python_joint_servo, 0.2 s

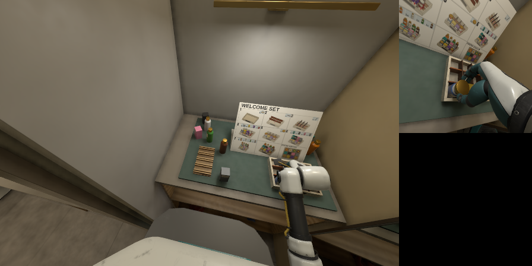R joints -3 18 118 0 -81 29, 412 -336 108, 0 0 -100, 92 -39 0, 37, tips 16 19 125, 24 71 126, 7 72 125, -10 43 56, -22 42 51. Torso joints 438. Base. Camera 68 11 719, 65 13 -75, 20 -98 0
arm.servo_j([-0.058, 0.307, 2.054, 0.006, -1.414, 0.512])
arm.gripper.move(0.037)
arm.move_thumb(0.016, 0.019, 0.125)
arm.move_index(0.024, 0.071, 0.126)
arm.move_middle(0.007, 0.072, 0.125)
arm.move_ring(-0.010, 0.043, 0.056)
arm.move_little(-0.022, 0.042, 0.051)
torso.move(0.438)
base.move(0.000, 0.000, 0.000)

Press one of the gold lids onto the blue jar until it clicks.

arm.servo_j([-0.062, 0.301, 2.048, 0.000, -1.405, 0.510])
arm.gripper.move(0.022)
arm.move_thumb(0.015, 0.029, 0.123)
arm.move_index(0.023, 0.067, 0.125)
arm.move_middle(0.006, 0.067, 0.124)
arm.move_little(-0.021, 0.042, 0.051)
